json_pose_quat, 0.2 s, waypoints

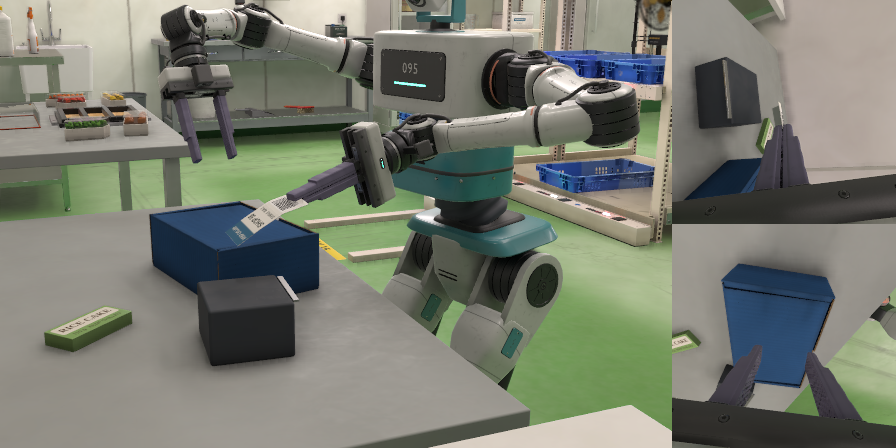R 568 -61 210, 0 45 -89, -100 1 1, 60. L 591 267 190, 96 1 -26, 26 -7 96, 0. Base. Camera 1236 1295 473, -55 -79 -26, -82 57 0
{"right": {"position": [0.568, -0.061, 0.210], "rotation": [0.164, -0.682, 0.693, 0.166], "gripper": 0.060}, "left": {"position": [0.591, 0.267, 0.190], "rotation": [0.410, 0.578, 0.545, 0.448], "gripper": 0.000}, "base": [0.000, 0.000, 0.000]}

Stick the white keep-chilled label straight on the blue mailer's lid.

{"right": {"position": [0.576, -0.086, 0.221], "rotation": [0.135, -0.688, 0.700, 0.135], "gripper": 0.051}, "left": {"position": [0.588, 0.247, 0.191], "rotation": [0.406, 0.574, 0.550, 0.452]}}
